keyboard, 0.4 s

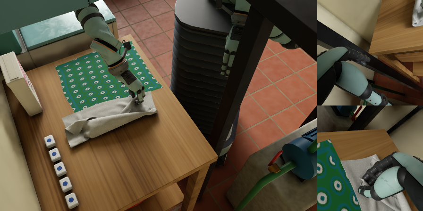R -72 767 554, 1 100 -2, 71 -2 -70, 11, tips 13 26 105, 18 50 105, 3 50 105. L 207 638 595, 0 100 0, 28 0 96, 81, tips 13 10 103, 18 -89 104, 3 -89 105. Camera 783, 0 83 56, 100 0 0

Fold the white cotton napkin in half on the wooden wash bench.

R> a3 r1 w3 x11 thumb 0 6 0 index 0 -7 0 middle 0 -7 0
